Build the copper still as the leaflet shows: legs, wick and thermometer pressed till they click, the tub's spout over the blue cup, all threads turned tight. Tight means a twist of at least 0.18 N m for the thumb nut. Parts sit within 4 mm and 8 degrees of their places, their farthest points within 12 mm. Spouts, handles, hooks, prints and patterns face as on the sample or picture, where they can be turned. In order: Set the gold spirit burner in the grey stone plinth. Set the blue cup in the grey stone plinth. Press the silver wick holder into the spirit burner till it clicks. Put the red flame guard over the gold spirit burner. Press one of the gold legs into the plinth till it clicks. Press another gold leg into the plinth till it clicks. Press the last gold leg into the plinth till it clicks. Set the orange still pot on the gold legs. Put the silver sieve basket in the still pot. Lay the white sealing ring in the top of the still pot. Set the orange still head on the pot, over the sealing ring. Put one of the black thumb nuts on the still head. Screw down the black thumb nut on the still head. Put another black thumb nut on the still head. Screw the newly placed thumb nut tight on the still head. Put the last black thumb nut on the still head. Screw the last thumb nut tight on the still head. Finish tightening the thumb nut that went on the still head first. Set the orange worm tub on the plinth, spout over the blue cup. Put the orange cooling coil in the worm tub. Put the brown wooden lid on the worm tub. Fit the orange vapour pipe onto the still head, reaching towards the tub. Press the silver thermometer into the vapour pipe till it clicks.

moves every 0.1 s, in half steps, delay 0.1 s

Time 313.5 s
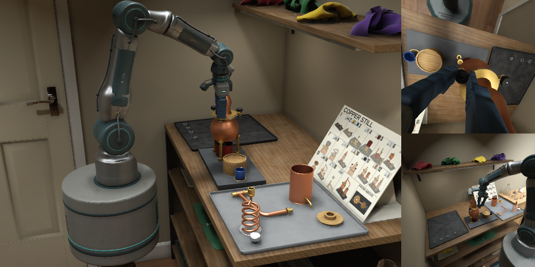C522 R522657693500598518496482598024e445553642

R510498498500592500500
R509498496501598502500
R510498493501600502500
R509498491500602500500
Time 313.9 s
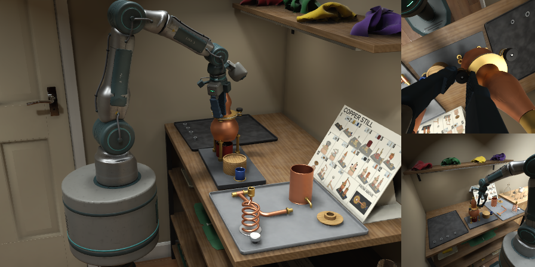C522 R524657692510598515551482584024e443552641

R507498490500602500500
R504498489500602500500
R503498488500598500500
R501498488500586500500
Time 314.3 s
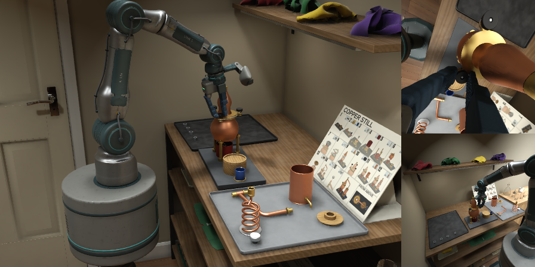C522 R525657690518598504594482528024e442552642

R500498491500568500510
R498498496500540500500
R499498498
hold
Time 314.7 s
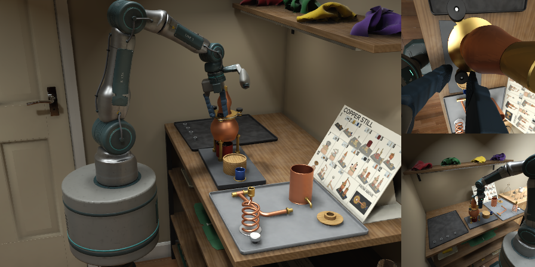C522 R526657689518598497598482489034e443552644

hold
R499498498
R503498497
hold
hold
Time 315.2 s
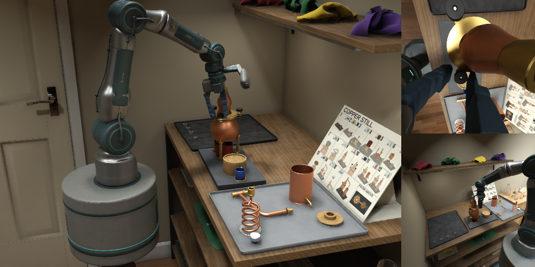C522 R526657689518598497598482489034e443552644

hold
R501500502503472501500
R502504505503440501500
R500502509503412501500
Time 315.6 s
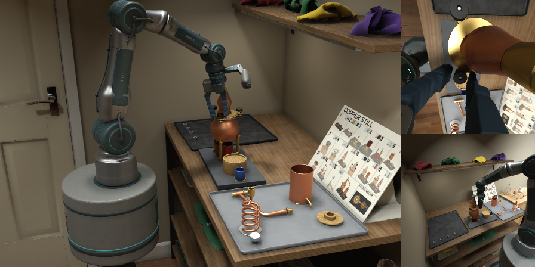C522 R527658690517598501598483508034e443552643

R494500511502394499500
R489498514499386498500
R486498513499384498500
R484496509500384500500
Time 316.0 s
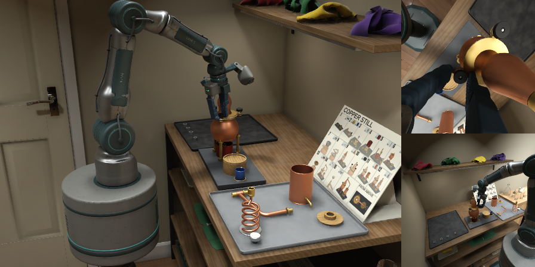C522 R525658692511599513564483575034e444552642

R483498506502384499500
R479498503502384499500
R480498500500386500500
R480498496500386500500
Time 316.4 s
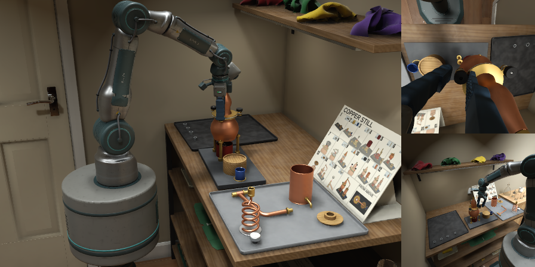C522 R522658693498599517488483598034e447553643

R481498493500388500500
R484496490500402500500
R487498491500422500483
R494498492500454500500
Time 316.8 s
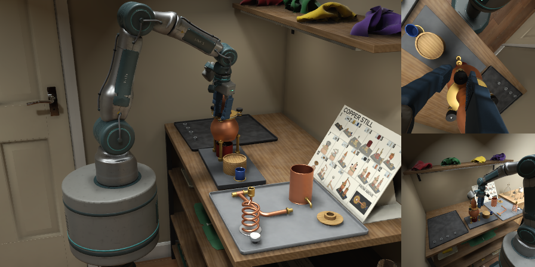C522 R519658692487599512428483567034e450554645

R499498494
hold
R501498497500506500500
R503496501500530500500
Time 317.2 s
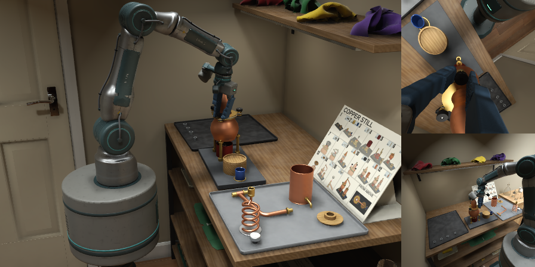C522 R519658691486598511424483562026e451554645

R506496504500558500500
R509496505500586500500
R513496505502604499500
R514496502502614499500
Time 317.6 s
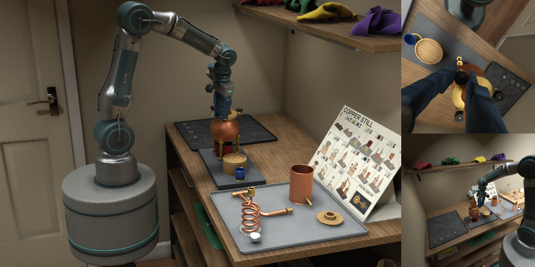C522 R521658692494599516468483593026e448553644

R515496500502616499500
R516496497500614500500
R515496493500614500500
R514496492500616500500
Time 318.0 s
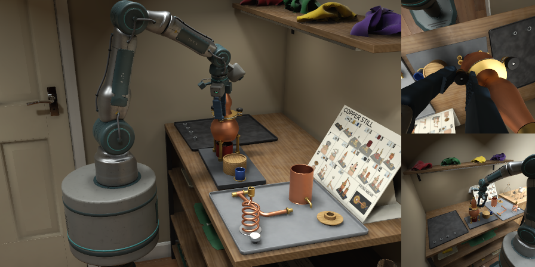C522 R524658692506599516538483591026e445552642

R510496489502616499500
R507496486502614499500
R506496484502612499500
R502496486500598500500
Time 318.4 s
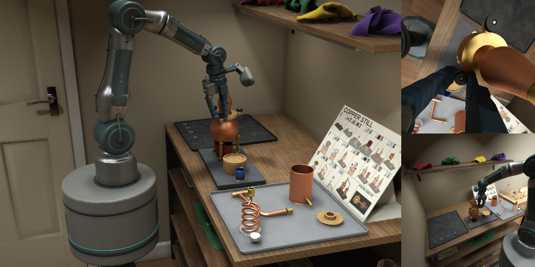C522 R526658690516599505595483525026e443552643

R501496487500578500510
R500496491500546500508
R499496494
hold
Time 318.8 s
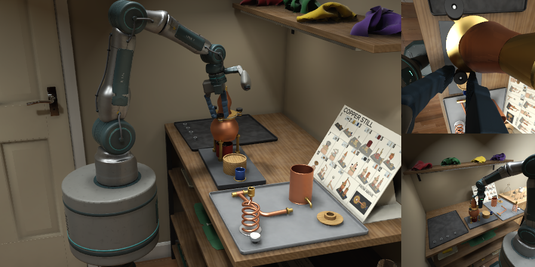C522 R527658689517598498598483488034e443552643

hold
R499498498
R502498499500494500500
R503498503500472500500
R499498507500444500500
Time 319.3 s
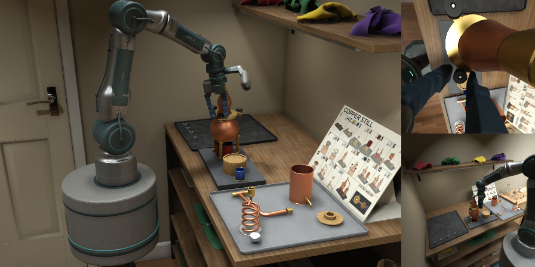C522 R527658688517599499598483492034e444552643

R496498511499414498500
R493498514501394497500
R489498514502386499500
R486498513500384500500
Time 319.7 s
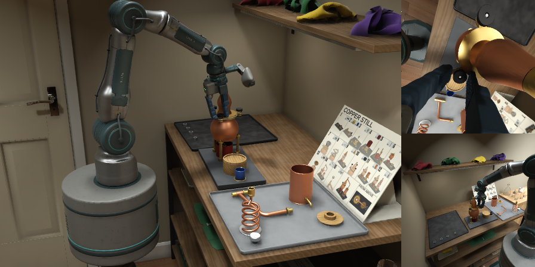C522 R526658691515599509584483552034e443552642

R485496511499384498500
R482498508499384498500
R479498503502384499500
R479498498500384500500
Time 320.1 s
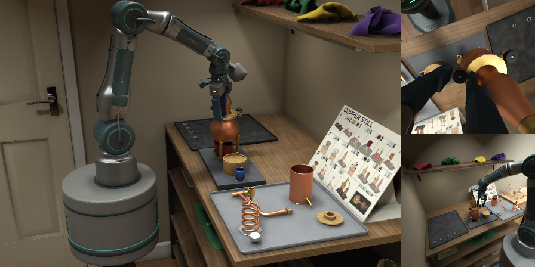C522 R524658693505599516528483595034e445553643

R482496495500386500500
R481498493500388500500
R485498491500402500500
R487498491500422500500
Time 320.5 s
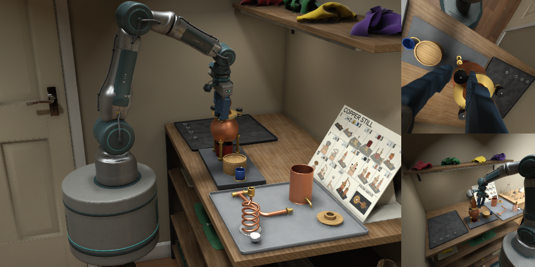C522 R520658693490599514443483580034e450554645

R492498493500456500500
R496498495501484502500
hold
hold
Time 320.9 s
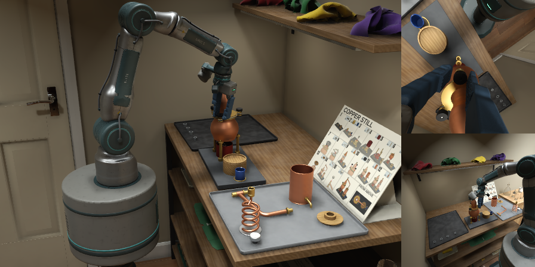C522 R519658691486598511423482561034e451554645

R501498497500500500483
R503498497
R503498497
R501498497499506498500
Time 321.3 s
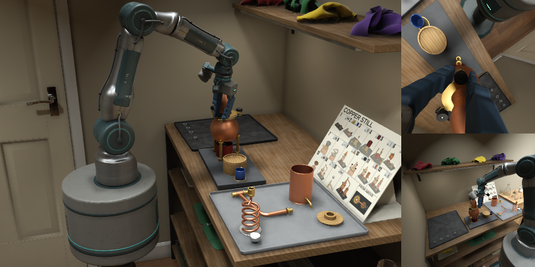C522 R519658691486598511423482561026e451554645

R504498500499530498500
R506498504500558500500
R511498504500586500500
R513498505500604500500
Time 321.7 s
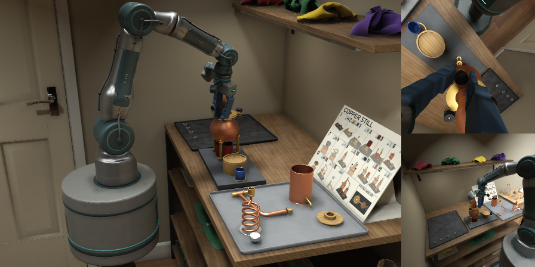C522 R520658692489598514443483580026e449554644

R514496502500614500500
R515496500500616500500
R515496495502616499500
R515496493502616499500
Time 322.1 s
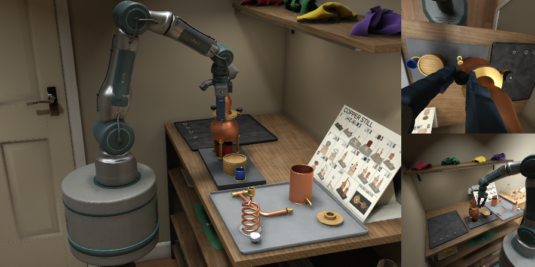C522 R523658693502599517519483597026e445553642

R513496490500616500500
R510496489500614500500
R507496486500614500500
R504496485502612499500
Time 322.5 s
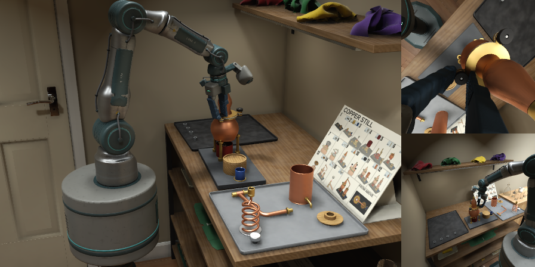C522 R526658691514599509584484552026e443552642

R502496486502598499500
R501496487499578498510
R500496491499546498508
hold
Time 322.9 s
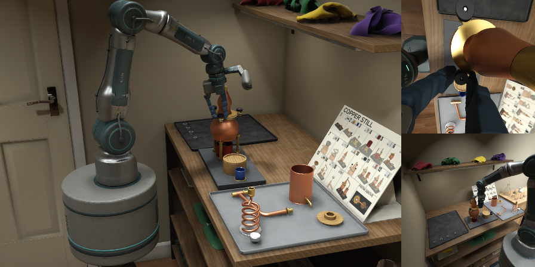C522 R526658689517599499598483491026e443552643

R498498496500502500500
hold
R499500498
R502498499500496500500
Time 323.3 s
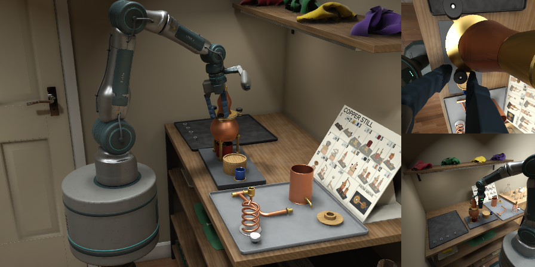C522 R527658688517598498598483488034e443552644

R503498501500472500500
R499498507500442500500
R496496511500414500500
R493496514501396497500
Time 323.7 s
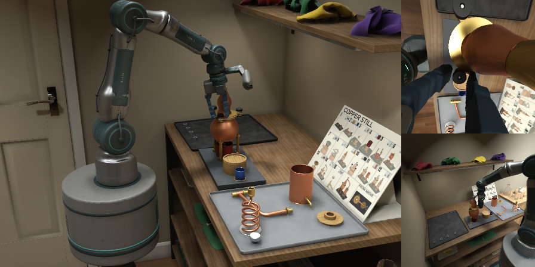C522 R527658690517599503597483516034e443552643

R491498513501386497500
R486498513499384498500
R484498509500384500500
R481498506500384500500
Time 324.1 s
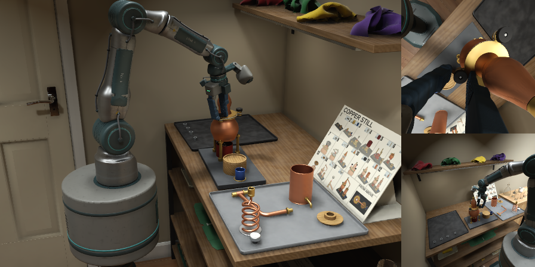C522 R525658693510599514556483581034e444552642

R481498502500384500500
R480496500502384499500
R480498496500384500500
R481498493500388500500
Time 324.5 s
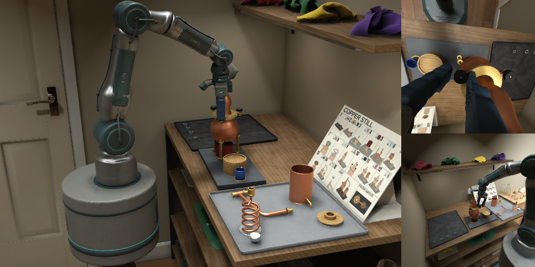C522 R521658693496598517478483596034e448553644

R485498491500402500500
R489498490500422500483
R494498492500456500500
R499498494500484500500
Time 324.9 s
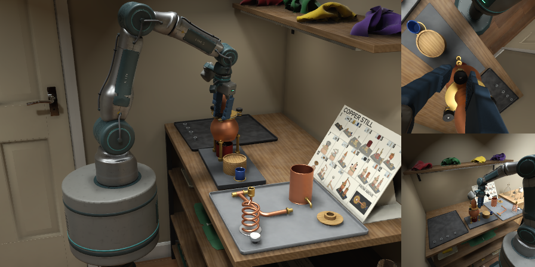C522 R519658692487599511425483563031e451554645

hold
R501496497500506500500
R503496501500530500500
R506496504500558500500
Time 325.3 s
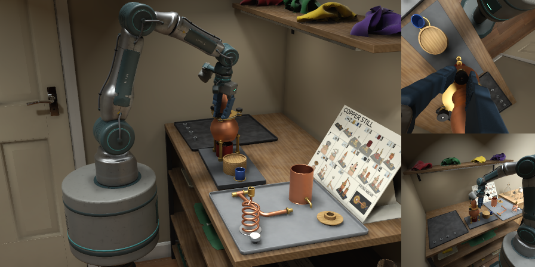C522 R519658691487598511425483564026e451554645

R509496505500586500500
R512496503501604502500
R514496502502614499500
R515496500502616499500
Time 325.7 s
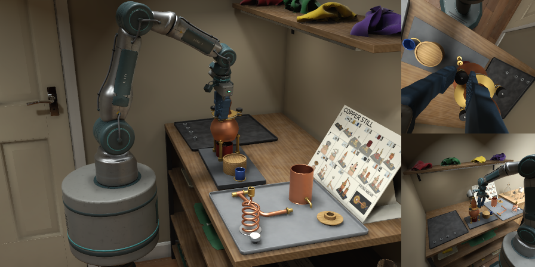C522 R521658692495598517478483596026e447553643

R514496498500614500500
R515496493500614500500
R513496490502614499500
R510496489502616499500
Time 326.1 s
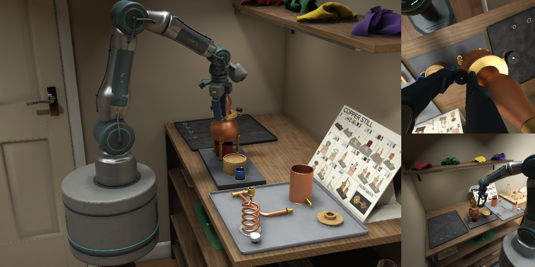C522 R524658692507599515547483587026e444552642

R508496488500616500500
R505496487500612500500
R504496485500598500500
R501496487500578500510
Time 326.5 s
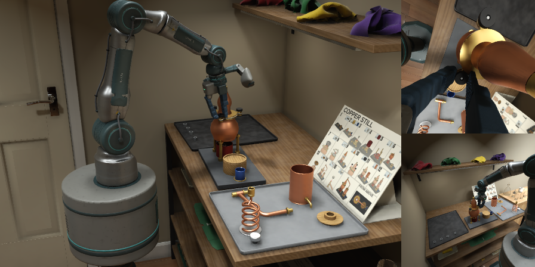C522 R526658690517599504597483516026e443552643

R500496491500544500508
R498498495500516500500
hold
R497498499
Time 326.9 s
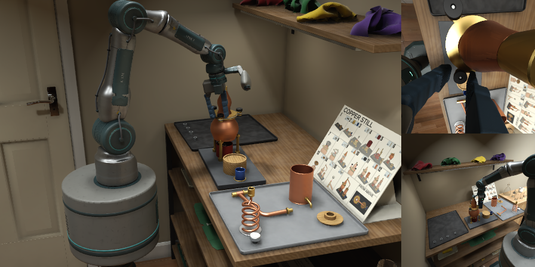C522 R527658688517598499598483488034e443552643

R502498499
R504498498
hold
hold
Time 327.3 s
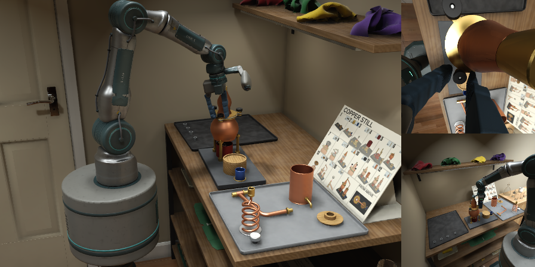C522 R527658688517599499598483489034e444552644

hold
R499498503499472498500
R497498508499440498500
R494498511500412500500
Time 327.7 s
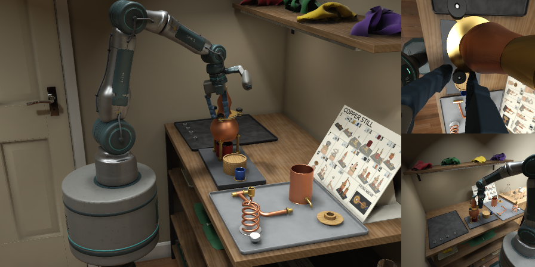C522 R527658689518598502598482508034e443552643

R493496514500396500500
R491496513499386498500
R488498512499384498500
R484498509500384500500
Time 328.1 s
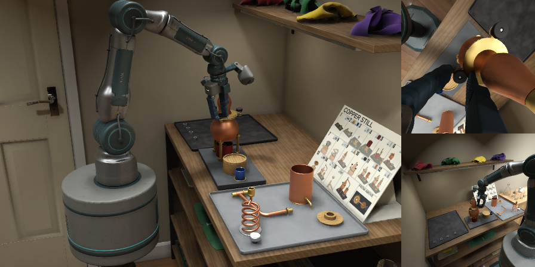C522 R526658692512599512571483568034e443552642

R484498507502384499500
R481498502502384499500
R479496498500386500500
R480498496500384500500
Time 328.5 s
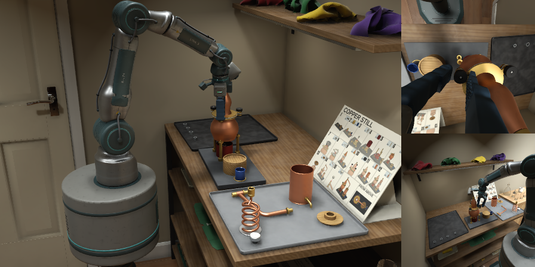C522 R522658693498599517488483598034e447553643

R481498493500386500500
R485498491500402500500
R489498490500424500483
R494498492500456500500
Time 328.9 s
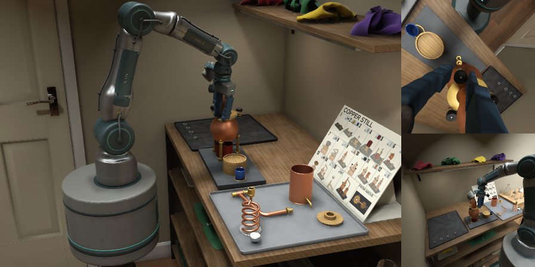C522 R519658692488599512432483571034e450554645

R499498494
R500498496500498500500
R501498497500504500500
R503498501500528500500
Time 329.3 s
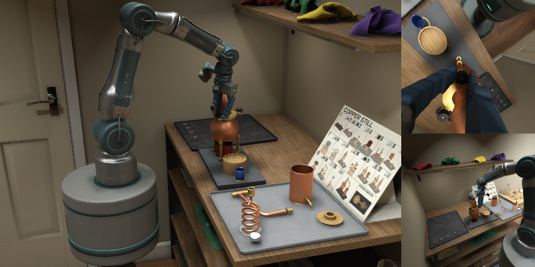C522 R519658691486598511424482562024e451554645

R506498504500558500500
R509498505500588500490
R511496506500606500500
R514496502500614500500
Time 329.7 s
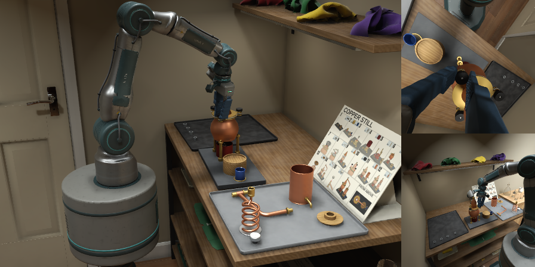C522 R521658692494599516469483593024e448553644

R515496500502614499500
R514496498502614499500
R514496496500614500500
R512496492500616500500
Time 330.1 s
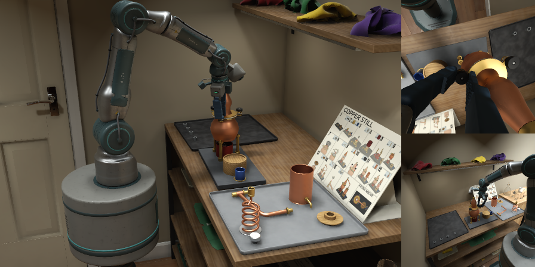C522 R524658692507599515547483587024e444552642

R512496488502616499500
R509498487502616499500
R507496486500612500500
R503496488500598500500
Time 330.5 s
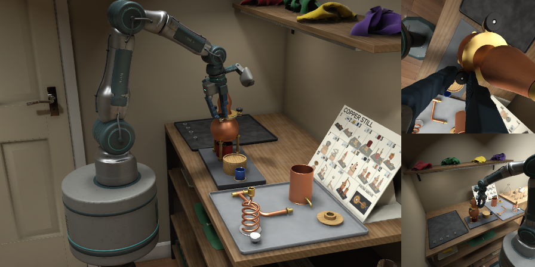C522 R526658690516599507593483533024e443552642

R501496488500576500510
R501498493500544500500
hold
hold
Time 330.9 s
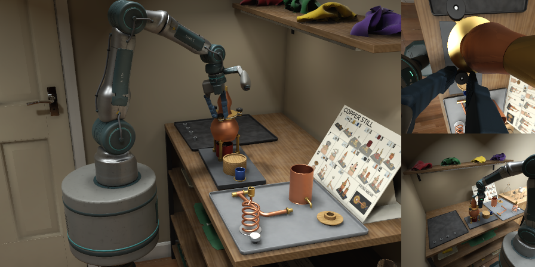C522 R526658689517598499598483488031e443552643

hold
R498496496500500500500
R501496497500496500500
R503498501499472498500
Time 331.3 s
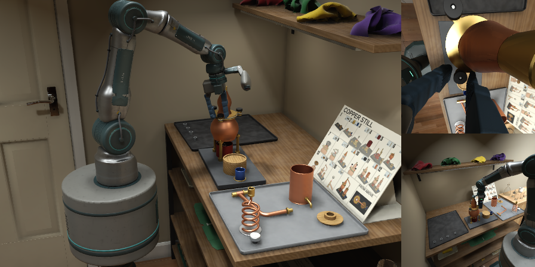C522 R527658689517599499598483489034e443552644

R499498507499442498500
R496498511500414500500
R493498514500396500500
R491498513499386498500
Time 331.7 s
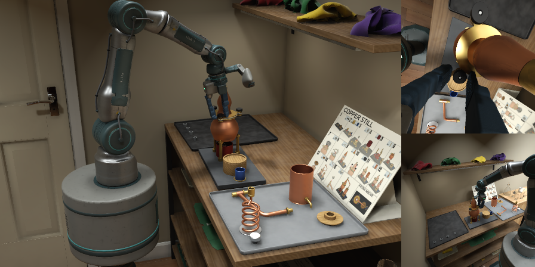C522 R526658691515599508589483543034e443552643

R486496513501384497500
R484496509502384499500
R483498506500384500500
R481498502500384500500
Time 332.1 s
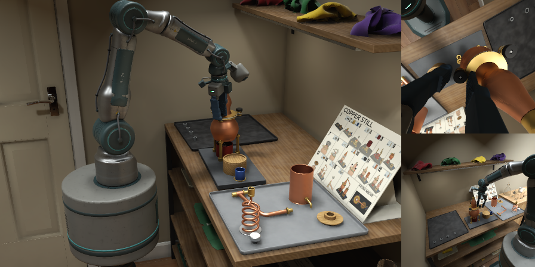C522 R524658693504599516528483594034e445553643

R480498500500384500500
R480498496500384500500
R481498493500388500500
R485498491500402500500
